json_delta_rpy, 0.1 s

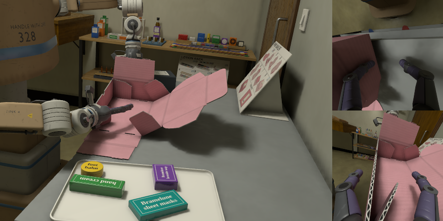R 390 -59 833, 11 99 -11, 97 -9 22, 117, tips 0 -67 146, 0 66 147. L 411 139 847, 14 -29 -95, 5 96 -29, 57, tips 0 36 146, 0 -38 147. Base. Camera 708 -1078 1212, -12 93 -33, 98 17 10

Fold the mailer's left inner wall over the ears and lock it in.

{"right": {"position": {"x": -4.4, "y": 9.0, "z": -0.4}, "rotation": {"roll": -0.4, "pitch": -0.2, "yaw": -0.5}}, "left": {"position": {"x": -3.0, "y": 9.1, "z": 0.1}, "rotation": {"roll": 0.0, "pitch": -0.1, "yaw": -0.6}, "grip": 0.54, "index": {"index_x": 0.0, "index_y": 1.1, "index_z": 0.1}}}
